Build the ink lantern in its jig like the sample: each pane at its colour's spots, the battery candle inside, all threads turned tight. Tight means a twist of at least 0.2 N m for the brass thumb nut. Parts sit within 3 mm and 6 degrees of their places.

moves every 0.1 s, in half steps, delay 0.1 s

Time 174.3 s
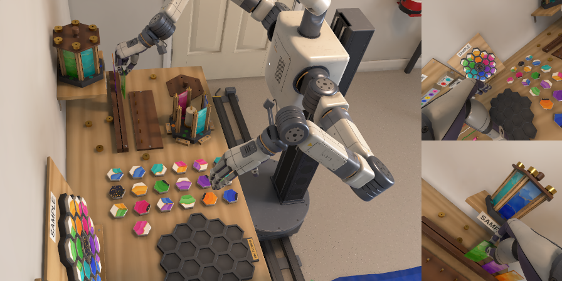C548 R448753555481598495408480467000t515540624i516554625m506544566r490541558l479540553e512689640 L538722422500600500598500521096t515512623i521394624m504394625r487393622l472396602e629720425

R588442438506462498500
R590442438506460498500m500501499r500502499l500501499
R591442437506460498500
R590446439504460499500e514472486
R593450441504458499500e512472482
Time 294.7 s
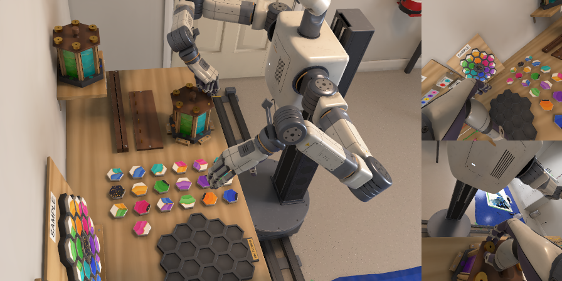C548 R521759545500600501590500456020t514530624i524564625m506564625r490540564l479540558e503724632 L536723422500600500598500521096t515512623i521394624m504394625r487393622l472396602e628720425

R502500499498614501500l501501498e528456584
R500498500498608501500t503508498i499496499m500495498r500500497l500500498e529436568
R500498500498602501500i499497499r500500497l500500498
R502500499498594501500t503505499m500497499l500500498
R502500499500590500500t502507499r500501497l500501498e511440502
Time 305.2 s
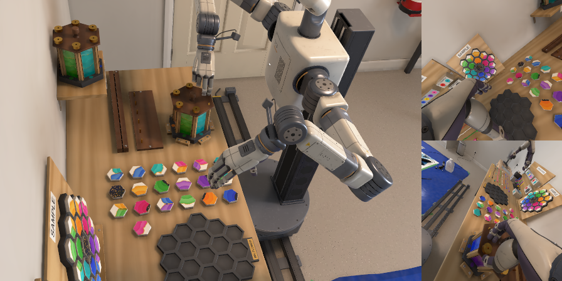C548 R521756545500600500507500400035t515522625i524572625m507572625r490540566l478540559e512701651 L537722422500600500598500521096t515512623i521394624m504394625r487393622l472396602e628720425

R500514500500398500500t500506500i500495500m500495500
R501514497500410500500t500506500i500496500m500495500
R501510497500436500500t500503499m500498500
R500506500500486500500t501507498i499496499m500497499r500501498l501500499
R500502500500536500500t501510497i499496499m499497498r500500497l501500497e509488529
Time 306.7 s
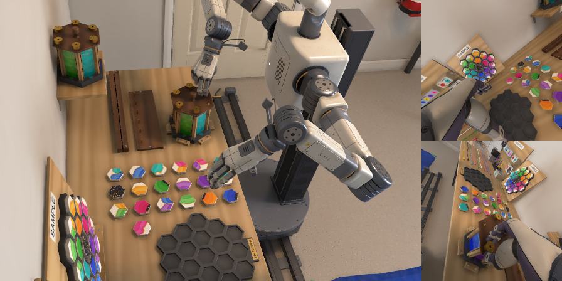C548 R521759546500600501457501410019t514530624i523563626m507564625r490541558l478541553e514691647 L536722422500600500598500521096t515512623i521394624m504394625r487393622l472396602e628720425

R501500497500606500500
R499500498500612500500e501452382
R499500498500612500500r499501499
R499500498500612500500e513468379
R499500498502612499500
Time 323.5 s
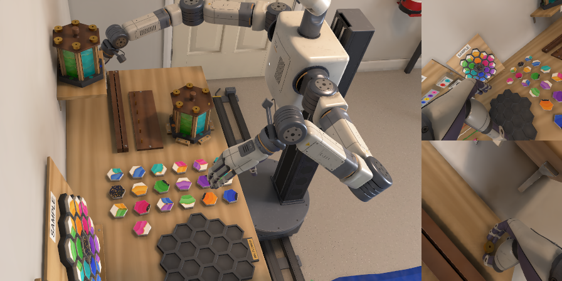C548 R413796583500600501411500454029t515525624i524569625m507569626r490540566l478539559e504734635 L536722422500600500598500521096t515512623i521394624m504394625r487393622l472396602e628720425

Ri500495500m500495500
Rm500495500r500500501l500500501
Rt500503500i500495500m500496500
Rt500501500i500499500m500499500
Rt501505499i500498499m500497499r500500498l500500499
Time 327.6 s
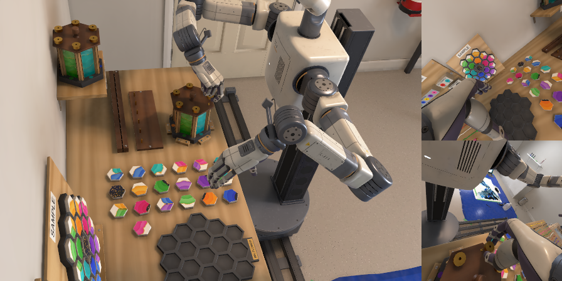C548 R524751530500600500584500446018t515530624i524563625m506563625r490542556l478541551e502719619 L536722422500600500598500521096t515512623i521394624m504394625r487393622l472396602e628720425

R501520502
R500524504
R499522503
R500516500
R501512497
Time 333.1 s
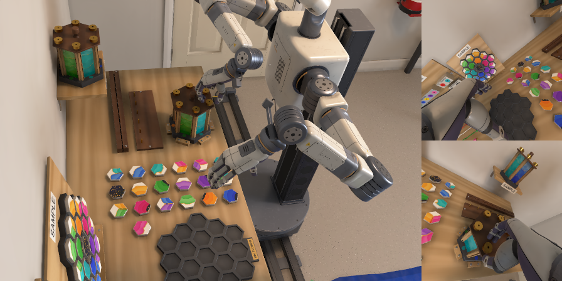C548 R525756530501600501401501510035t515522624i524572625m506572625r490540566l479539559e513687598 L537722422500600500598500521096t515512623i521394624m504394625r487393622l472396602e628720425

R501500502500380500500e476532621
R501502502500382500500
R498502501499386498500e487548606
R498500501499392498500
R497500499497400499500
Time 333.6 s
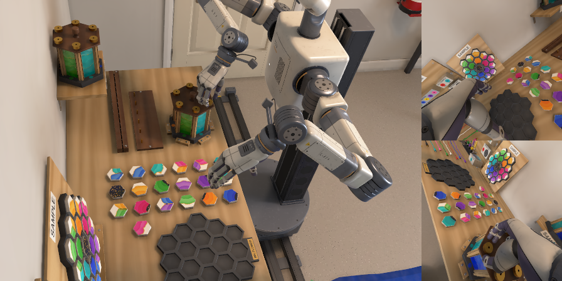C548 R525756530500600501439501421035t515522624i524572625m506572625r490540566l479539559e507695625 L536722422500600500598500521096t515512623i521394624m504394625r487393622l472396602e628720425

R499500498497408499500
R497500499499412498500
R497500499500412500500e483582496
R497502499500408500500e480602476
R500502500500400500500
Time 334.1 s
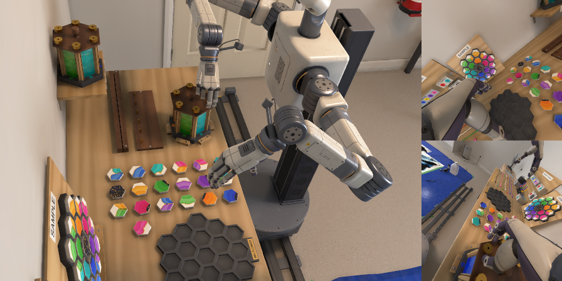C548 R525756530500600500514501401035t515522624i524572625m506572625r490540566l479539559e505708634 L537722422500600500598500521096t515512623i521394624m504394625r487393622l472396602e628720425

R500500500500392500500
R500500500500384500500
R502502499500382500500t500505500i500496500m500495500e495524403
R499508498500380500500i500490500
R499512498500382500500i500496500m500495500e508502392
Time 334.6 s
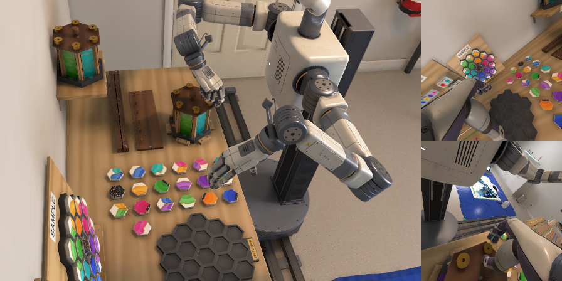C548 R525756530500600500587500452034t515522624i524571625m506571625r490540566l479539559e502724618 L536722422500600500598500521096t515512623i521394624m504394625r487393622l472396602e628720425

R500516500500396500500t500504500i500495500m500495500e512480408 Le499500498
R500512500501420502500t500504500i500497500m500495500e511482434
R500508500501474504500t501503500i500498500m500499500
R500504500501528502500t501506498i499498499m500499499r500500498l500500498
R499500503501578502500t501507498i499498499r500500497
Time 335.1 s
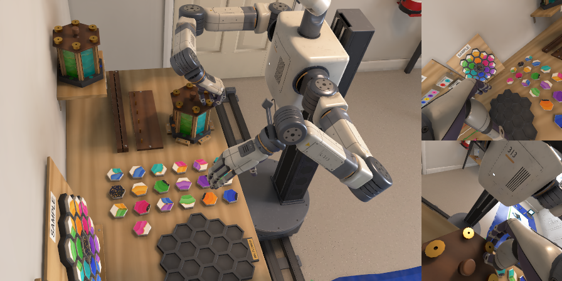C548 R525758530501600500597499523021t515527625i524563625m506563625r490540566l479539559e504723600 L536723422500600500598500521096t515512623i521394624m504394625r487393622l472396602e628720425

R499500503500606500500t501507498m500499499l501500497e488500597
R501500502500620500500t502507498i500497499m500499499r500500497
R501500502500624500500r500500497l501501497e499480610
R503498501500620500500t503508498i500495499m500497499
R503498501498616501500r500500497l500500498e512446586
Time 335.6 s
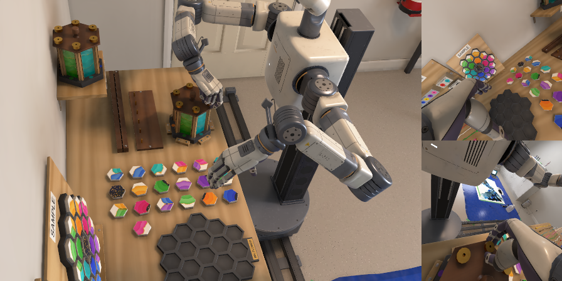C548 R524759530500600501582501442019t513529624i523563625m506563624r490540562l479539556e502722621 L536722422500600500598500521096t515512623i521394624m504394625r487393622l472396602e628720425

R504498500498606501500l500500498
R504498500498598501500t504508499r500501497l500500498
R504498500497592499500l500501498
R504500500498592501500r500501498e507458502
R504498500498592501500e502476482
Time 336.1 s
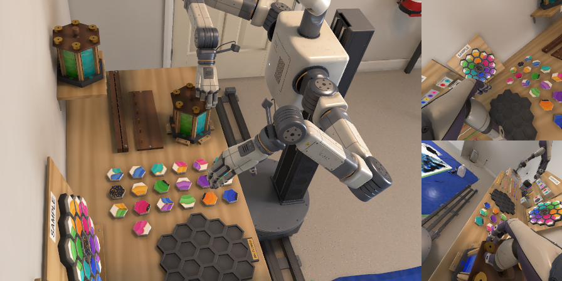C548 R524759530500600501507501400018t513529624i524563625m506562624r490541558l479540553e505709634 L536723422500600500598500521096t515512623i521394624m504394625r487393622l472396602e628720425

R504498499500594500500t505508498i499495499r500501498l500501499
R504500499500602500500
R506500498501608502500
R506500498499614503500
R503500497501620502500e514464375
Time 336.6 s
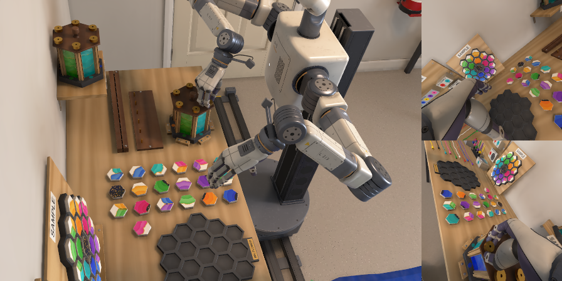C548 R524759531501600501431501428018t514529624i524563625m506563624r490542556l478541551e505701623 L536722423500600500598500521096t515512623i521394624m504394625r487393622l472396602e628720425

R503500497501624502500e524458373
R503500497501622502500e544436380
R503500497501622502500e545450395
R501500497501622502500
R501500497501622502500
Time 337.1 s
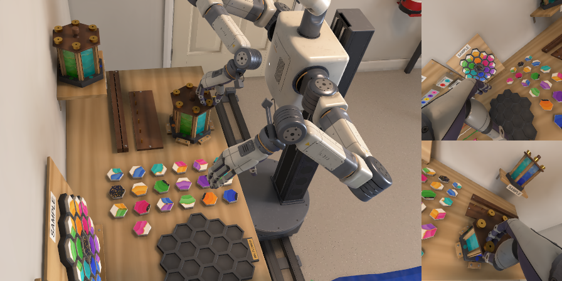C548 R525759531501600500402501522018t514530624i524563625m506563624r490542556l478541551e512690596 L536723422500600500598500521096t515512623i521394624m504394625r487393622l472396602e628720425

R499500498500618500500t503505499i499496499r500501500e516518440
R499500498502594499500t501502500i500499500m500499500r500501500e518498459
R501500497502568499500t500499500i500501500m500502500r500499500e547436467
R499500498501546502500t500497500i500504500m500504500r500499500e564410471
Rt500495500i500507500m500506500
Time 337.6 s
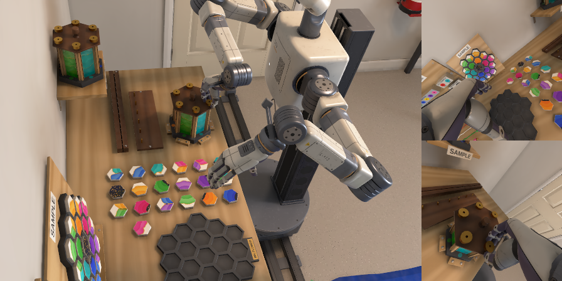C548 R525759530501600500448500585019t514529624i524564626m506563625r490543556l478541551e518688583 L536722422500600500598500521096t515512623i521394624m504394625r487393622l472396602e628720425

R500500500500508500500t501493500i500509500m500507500r500499502l500499504
R498500501t501495500i500505500m500505501r500499506l500499503
Rt501498500r500499505l501498506
R500498500500498500500
R502494499500476500500r500500502l500500503e487510511
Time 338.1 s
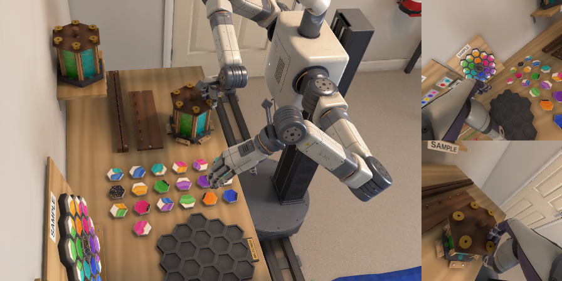C548 R525759530500600500462500593035t515522624i524572626m506571625r491540561l478540555e524681580 L536723422500600500598500521096t515512623i521394624m504394625r487393622l472396602e628720425

R502490499500450500500r500500502l500500502e467530526
R498488501500418500500l500500502e454544541
R496488501498396501500r500500502e461526554
R498490501498382501500r500500502e472502567
R503494501500380500500e476492578
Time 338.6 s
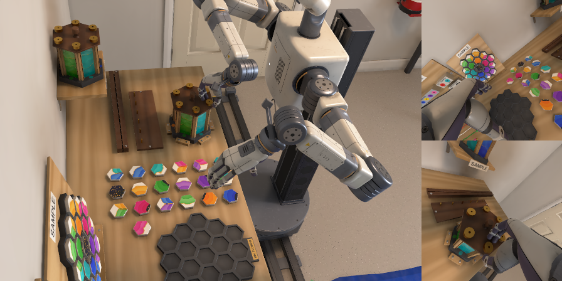C548 R525757530500600500429500570034t515522624i524572626m506572625r491540563l479539559e516687587 L536723422500600500598500521096t515512623i521394624m504394625r487393622l472396602e628720425

R503498501500380500500r499500502
R500500500500380500500e473510603
R498502501500378500500
R499502503500380500500
R501500502499384498500e481546617
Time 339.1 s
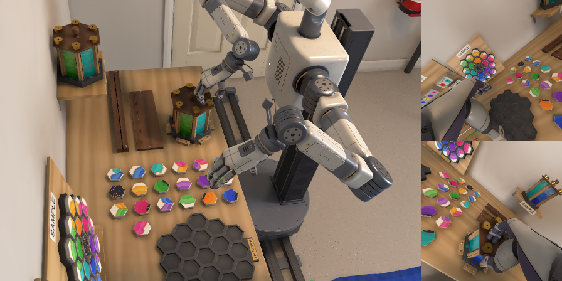C548 R525756530500600501406500465034t515522624i524572626m506572625r490540566l479539559e510688610 L536722422500600500598500521096t515512623i521394624m504394625r487393622l472396602e628720425

R500500500499388498500
R499500498499394498500
R497502499497402499500
R497500499497408499500
R497500499499412498500
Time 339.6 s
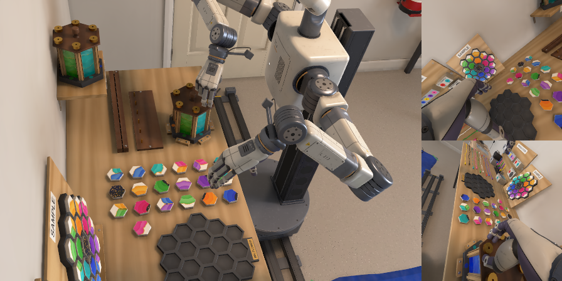C548 R525756530500600501473501404034t515522624i524572626m506572625r490540566l479539559e507700633 L536722422500600500598500521096t515512623i521394624m504394625r487393622l472396602e628720425

R499500498500412500500e483586494
R497502499500406500500
R498502501500398500500
R498500501500390500500
R502500499500386500500
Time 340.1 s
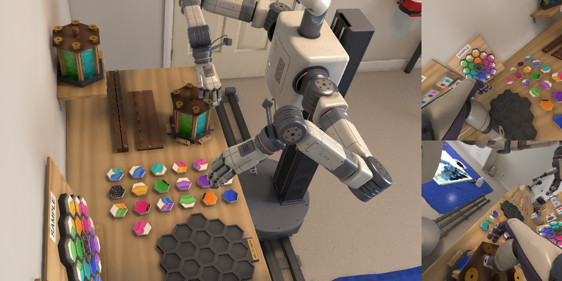C548 R525756530500600500549501413034t515522624i524572626m506572625r490540566l479539559e503718630 L536722422500600500598500521096t515512623i521394624m504394625r487393622l472396602e628720425

R502502499500380500500t500504500i500494500m500495500
R501508497500378500500e502516390
R499514498500382500500t500504500i500494500m500495500e508498394
R500516500501400502500t500504500i500494500m500495500e511474412
R500512500501432502500i500496500m500496500e510484443
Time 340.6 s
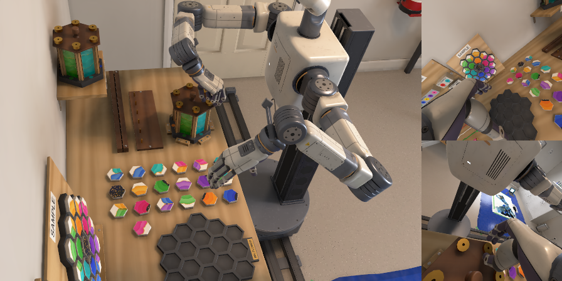C548 R525757530501600499600499494026t515526624i524566626m506567625r490540566l479539559e503724607 L536722422500600500598500521096t515512623i521394624m504394625r487393622l472396602e628720425

R500506500503486501500t500504500e502500484
R500504500503538501500t500502499i499498499m500499499r500500499
R498500501501584502500t500507498i499497498m500498498r500500497l500500498
R499500503499610503500t501509497i499495498m500497498l501500497e489498605
R499500503498620501500t502508498r500500497
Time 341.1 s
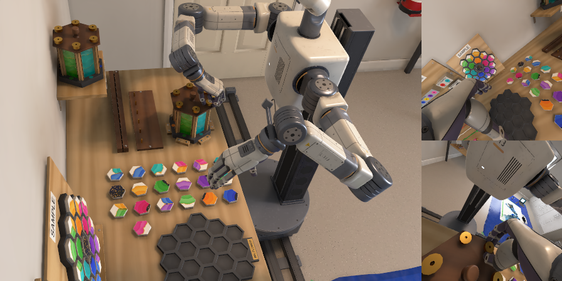C548 R525759530500600501600500495020t514528624i524563625m506562624r490540565l479539559e503724606 L536723422500600500598500521096t515512623i521394624m504394625r487393622l472396602e628720425

R501498502500622500500t503508498i499495499r500500497l501501498e501472609
R503498501499618498500t504507499m500497500l501500498
R503498501498612501500r500500497l500500498
R503498501498604501500l500500498
R503500501498596501500t504508498r500501497l500500498e515428539
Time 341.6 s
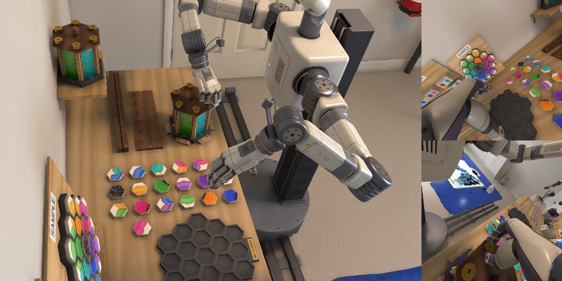C548 R524759530500600501550501413018t513529624i523562625m506561624r490540561l479540555e503717630 L536723422500600500598500521096t515512623i521394624m504394625r487393622l472396602e628720425

R503500501498592501500
R504500500500590500500m500497499r500501497l500501498e505464496
R504500500500590500500
R504500500500596500500
R504500499501602502500t505508498m500497498r500501499l500501499
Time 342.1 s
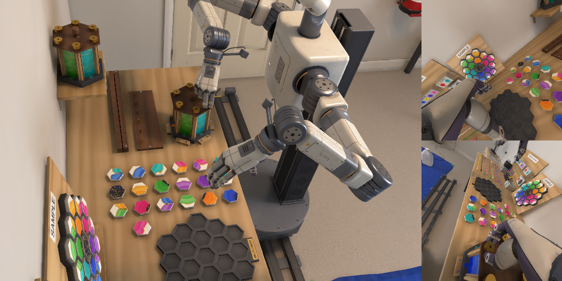C548 R524759530501600501473501404018t513529624i523563625m506562625r490541557l478541552e505706633 L536723422500600500598500521096t515512623i521394624m504394625r487393622l472396602e628720425

R504500499501612502500
R504500499501616502500
R504500499501620502500r500501499e514466376
R503500497501622502500e525466375
R503500497503622501500e536456383
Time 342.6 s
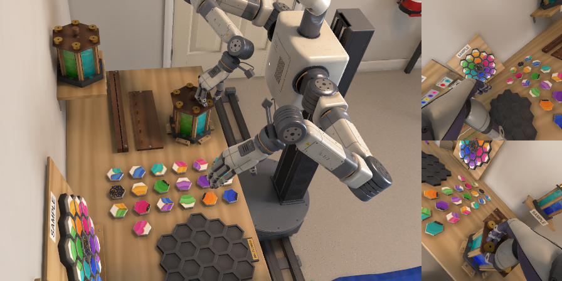C548 R525759530501600500411501455018t514529624i523563625m506562624r490542556l478542551e506697611 L536722422500600500598500521096t515512623i521394624m504394625r487393622l472396602e628720425

R503498497503622501500
R501500497503622501500e534482412
R501500497503622501500
R501500497503612501500t503504499i500496499m500497499e521502445
R501500497503588501500t500501500i500499500m500499500e523486461
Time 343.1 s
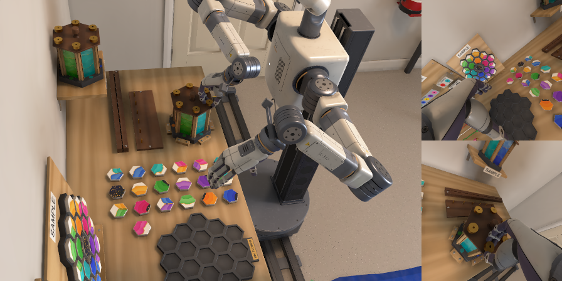C548 R525759530501600500422501562018t515529624i523563625m506562624r490542556l478542551e514692588 L536722422500600500598500521096t515512623i521394624m504394625r487393622l472396602e628720425

R501500497500564500500t500498500i500502500m500502500e554426466
R499498498500540500500t500496500i499504500m500504500e561414474
R499498498500520500500t501494500i500508500m500507500r500499501l500499501
R500500500500506500500t501494500i500507500m500507500r500497503l500500503
Rt500497500r500498506l501498505
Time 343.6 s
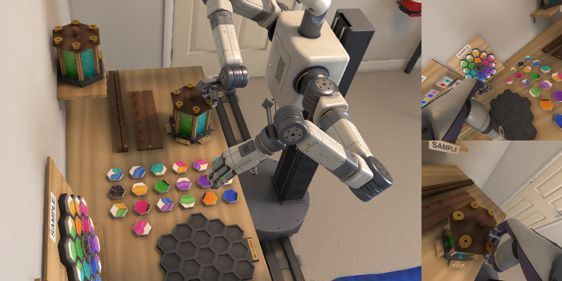C548 R525758530500600500462500592026t515526624i523567625m506566624r490542556l478542551e524681580 L537723422500600500598500521096t515512623i521394624m504394625r487393622l472396602e628720425

Rl501499503
R500498500500494500500t500500501m500501501l501498505
R502492499500472500500r500500502e484516513
R500488500500444500500r500500502e461538528
R498488501500412500500r500500502l500500502e453544544
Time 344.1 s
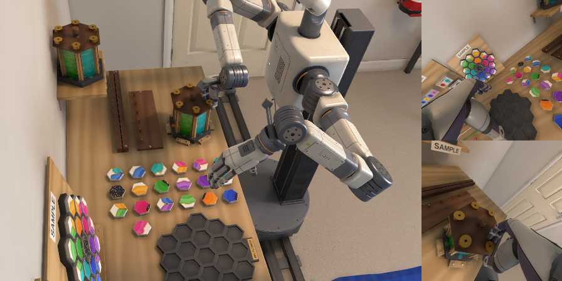C548 R525758530500600500460500592034t515522624i524572625m506572625r490540562l479539557e523681581 L536722422500600500598500521096t515512623i521394624m504394625r487393622l472396602e628720425

R498488501500392500500r500500502e463520555
R500492500500380500500r500500502e475498568
R502496499498380501500r500500502e476492582
R500500500498380501500
R500500500500380500500
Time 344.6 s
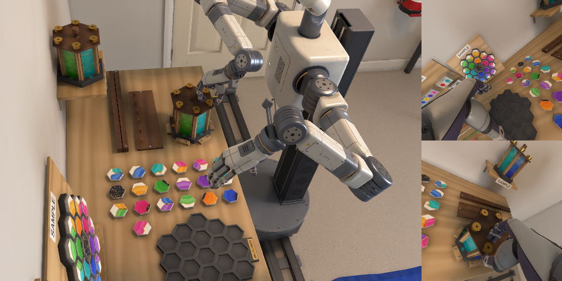C548 R525756530500600500405500532034t515522625i524572625m506572626r490540565l478539560e514686596 L536723422500600500598500521096t515512623i521394624m504394625r487393622l472396602e628720425

R499500503500378500500e474524617
R501500502500380500500
R501500502500384500500
R500500500499388498500
R497500499499396498500e494546578
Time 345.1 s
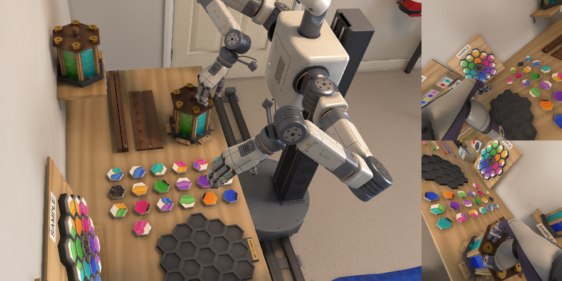C548 R525756530500600501430500428034t515522625i524572625m506572626r490540566l478539560e508693623 L537722422500600500598500521096t515512623i521394624m504394625r487393622l472396602e628720425

R496500500497406499500
R497500499497410499500
R499500498499410498500e485570512
R499500498499410498500e480594488
R498502501500406500500
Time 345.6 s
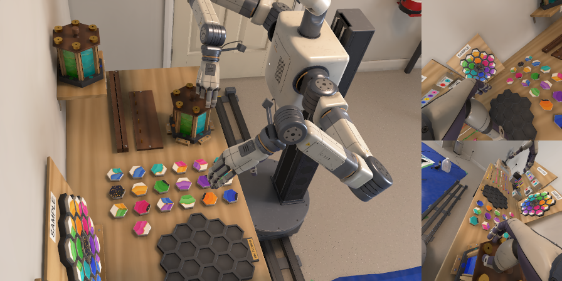C548 R525756530500600500506500400034t515522625i524572625m506572626r490540566l478539560e506705635 L537722422500600500598500521096t515512623i521394624m504394625r487393622l472396602e628720425

R498502501500398500500
R499500498500390500500
R501500497500382500500
R501504497500380500500t500506500i500495500m500495500
R500510500500378500500e504514393
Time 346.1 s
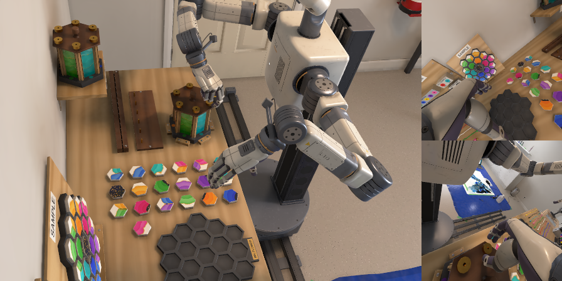C548 R525756530500600500580500441034t515522625i524572625m506572626r490540566l478539560e502723621 L536722422500600500598500521096t515512623i521394624m504394625r487393622l472396602e628720425

R500514500500386500500t500506500i500495500m500494500e509494400
R500514500501404502500t500505500i500495500m500494500e512476420
R500510500501440502500t500500499i500495500e508488450
R500506500501498504500t500504499i500499500m500499499e500500496
R500504500501550502500t500509497i500499499m500499498r500500497l500500498e492506542
